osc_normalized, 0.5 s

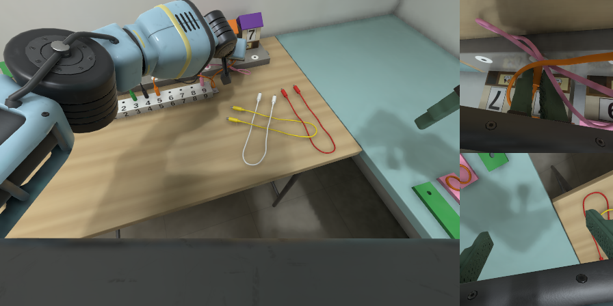R 427 -391 185, 8 1 -100, -7 100 1, 110. L 801 -3 53, 70 -15 -70, 21 98 0, 10. Base. Head 0 60. Camera 212 0 443, 50 0 -87, 0 -100 0

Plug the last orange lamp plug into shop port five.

[0.000, 0.000, 0.000, 0.000, 0.000, 0.000, -1.00, -0.003, 0.000, -0.107, 0.000, 0.000, 0.000, 1.00, 0.000, 0.000, 0.000, 0.000, 0.000]
